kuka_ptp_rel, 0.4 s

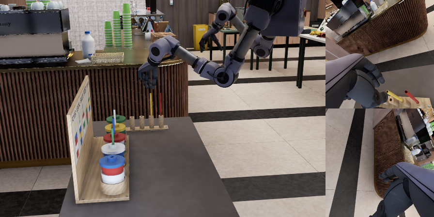R joints 15 32 132 -164 115 -171, 421 -300 335, -12 -29 -95, 99 -8 -10, 96, tips 15 -12 123, 26 105 124, 5 106 125, -16 106 122, -40 102 103. L joints 21 -3 99 14 -87 -26, 565 199 224, 0 0 -100, -87 50 0, 18, tips 15 -30 124, 22 -63 125, 5 -64 125, -11 -40 66, -27 -38 59. Torso joints 594. Base. Camera -249 1793 670, 41 -86 -30, -91 -42 -2

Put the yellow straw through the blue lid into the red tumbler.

L: PTP_REL {A1 -2.11, A2 0.15, A3 -4.42, A4 0.36, A5 6.30, A6 -1.75}
L: GRIP(10.3)
L: SET_thumb({thumb_x 0.0, thumb_y -4.1, thumb_z 0.0})
L: SET_index({index_x 0.0, index_y 3.3, index_z 0.2})
L: SET_middle({middle_x 0.0, middle_y 4.9, middle_z 0.0})
SET_base({forward 0.2, left -0.3, turn_left 0.00})
